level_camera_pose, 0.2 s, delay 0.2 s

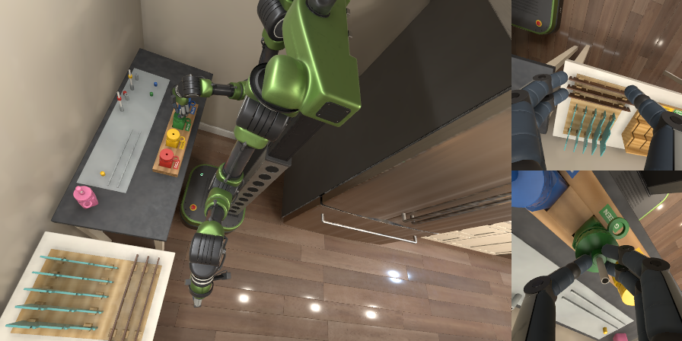R -39 1039 772, 6 99 -9, 73 -10 -67, 10, tips 0 -14 143, 12 14 146, -12 11 146. L 98 861 10, 0 100 0, 9 0 -100, 70, tips 0 44 146, 12 -43 147, -12 -43 147. Base. Camera 2012, 30 85 43, 94 -33 0
R490760443506599491573490433010t500500500i500500500m500500500 L525715253500600500509500400070t500500500i500500500m500500500 B500500500

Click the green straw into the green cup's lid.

R489752443506599491573490433015t500498500i500502500m500503500
